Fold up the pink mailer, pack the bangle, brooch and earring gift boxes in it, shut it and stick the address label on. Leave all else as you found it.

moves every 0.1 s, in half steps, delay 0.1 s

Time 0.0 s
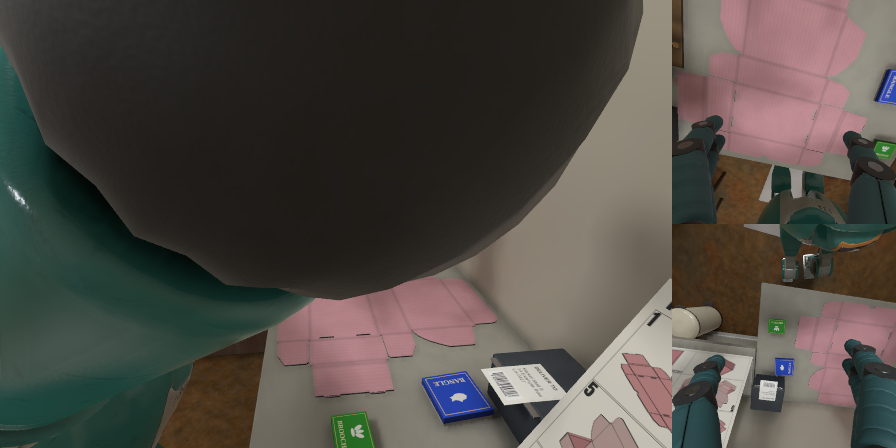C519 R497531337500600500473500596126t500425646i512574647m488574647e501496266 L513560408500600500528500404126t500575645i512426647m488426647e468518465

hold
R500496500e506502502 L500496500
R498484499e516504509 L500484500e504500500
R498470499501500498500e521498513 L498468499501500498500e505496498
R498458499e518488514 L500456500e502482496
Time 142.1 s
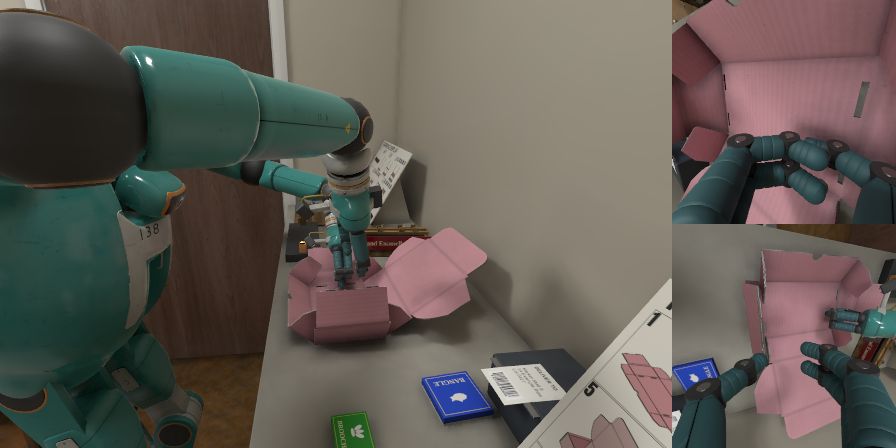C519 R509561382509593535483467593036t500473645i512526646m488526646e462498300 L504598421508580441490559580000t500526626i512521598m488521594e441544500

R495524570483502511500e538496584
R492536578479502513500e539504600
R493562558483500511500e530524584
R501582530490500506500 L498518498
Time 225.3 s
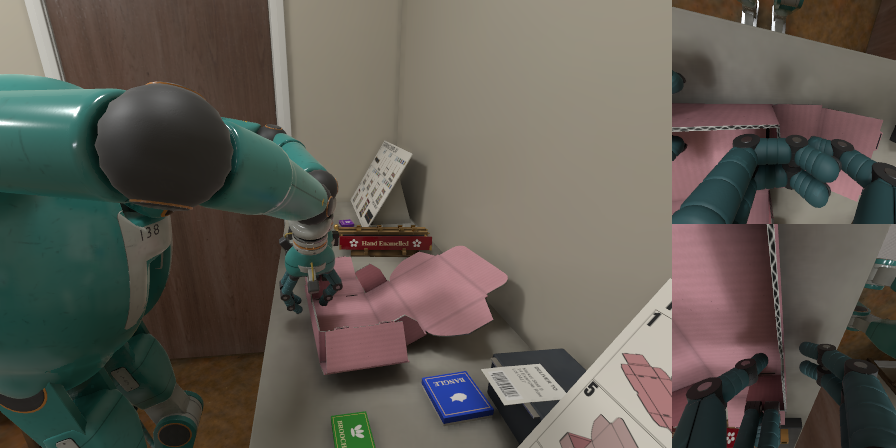C519 R486592398494595530402500481034t500474645i512525647m488525646e469506315 L490595423495599516482484597000t500531629i512524590m488522592e459523478

Ri500499500
Rt500505500i500495500m500495500
hold
Ri500495500
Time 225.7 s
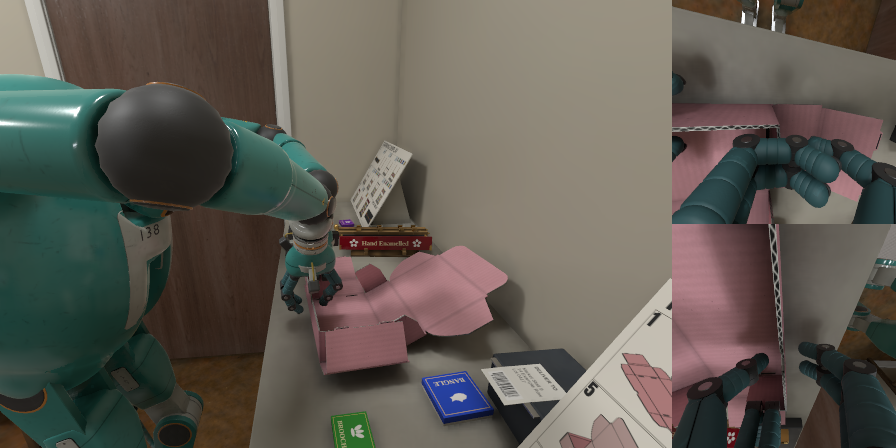C519 R486592398494595530402499481030t500476645i512523647m488523646e469506315 L490595423495599516482484597000t500531629i512524590m488522592e459523478

Rt500505500i500495500m500495500
Rt500504500i500495500m500495500
Rt500504500i500495500
Rt500504500i500495500m500495500
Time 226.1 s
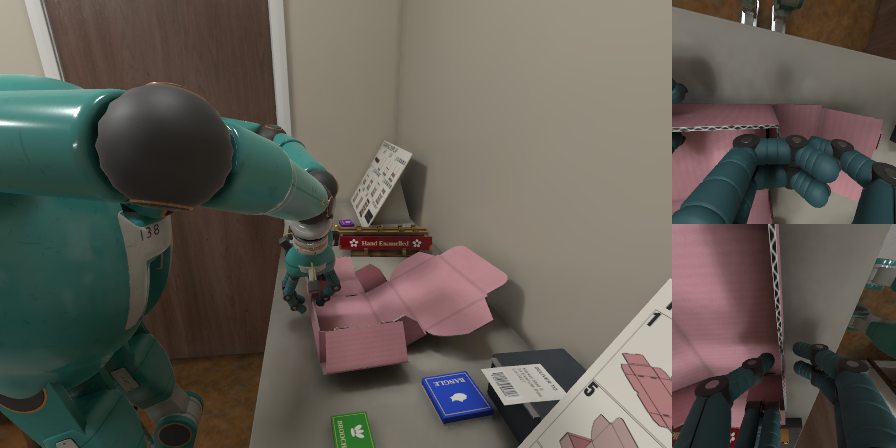C519 R486592398494595530402499481019t500481645i512517647m488517646e469506315 L490595423495599516482484597000t500531629i512524590m488522592e459523478

Rt500504500i500495500m500495500
Rt500504500i500495500m500495500
Rt500504500i500495500m500495500
Rt500504500i500494500m500495500
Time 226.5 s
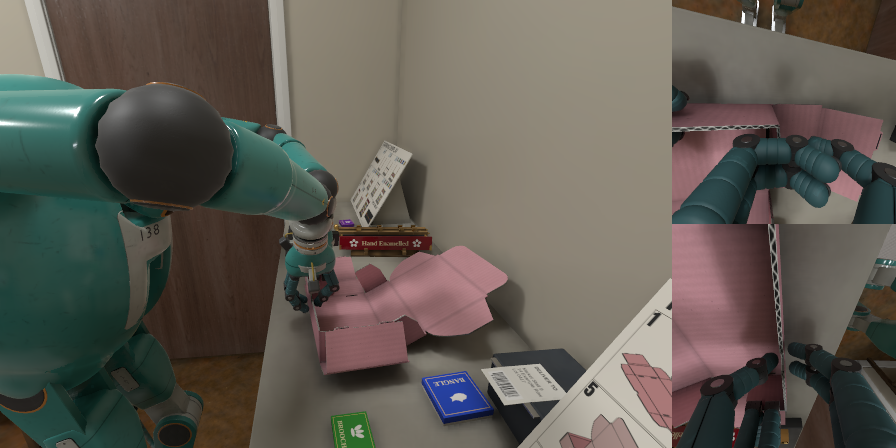C519 R486592398494595530402499481009t500486645i512512647m488512647e469506315 L490595423495599516482484597000t500531629i512524590m488522592e459523478

Rt500504500i500494500m500495500
Rt500504500i500495500m500495500
Rt500504500i500499499m500495500
Rt500505498i500494497m500496498
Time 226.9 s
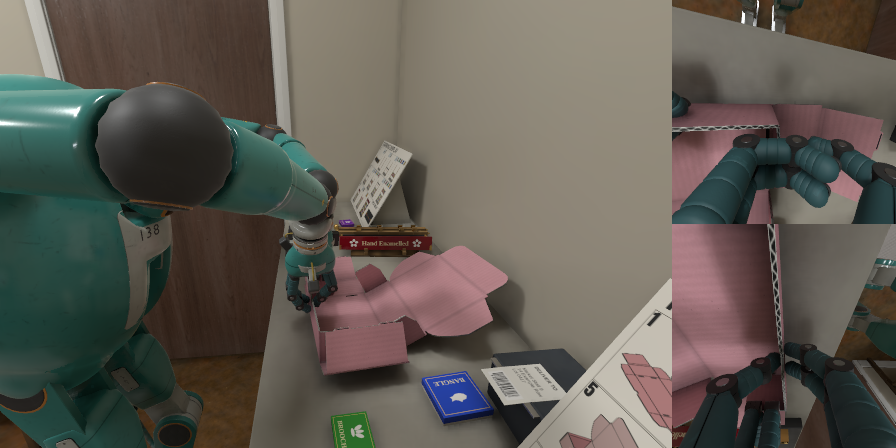C519 R486592398494595530402499481001t500490646i512507648m488507647e469506315 L490595423495599516482484597000t500531629i512524590m488522592e459523478

Rt500516492i500485493m500488494
Rt500525484i500477488m500480488
Rt500527482i500476487m500478487
Rt500527483
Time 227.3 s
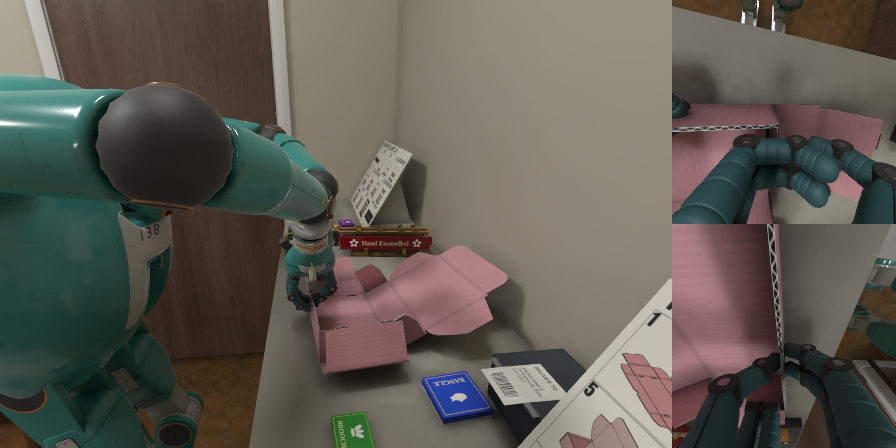C519 R486592398494595530402499481000t500492645i512506646m488506646e469506315 L490595423495599516482484597000t500531629i512524590m488522592e459523478

Rm500479488
hold
R502502500
R502506500
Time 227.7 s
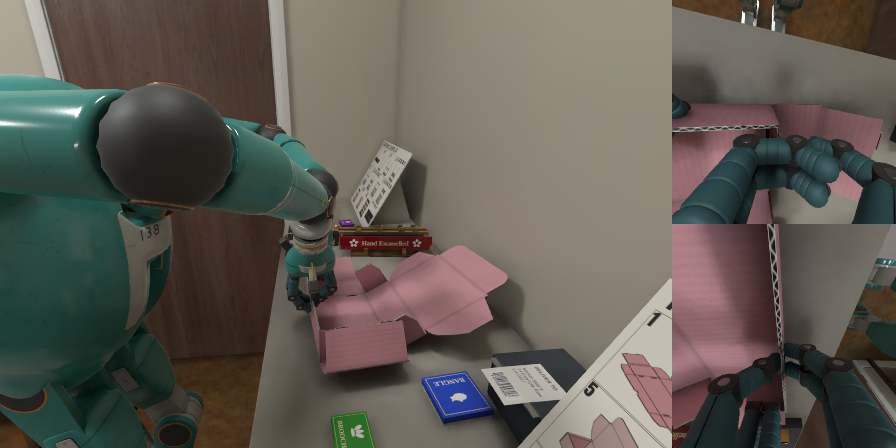C519 R486592398494595530402499481000t500492644i512506646m488506646e469506315 L490595423495599516482484597000t500531629i512524590m488522592e459523478

R502510500
R502512502
R502512502
R502514502
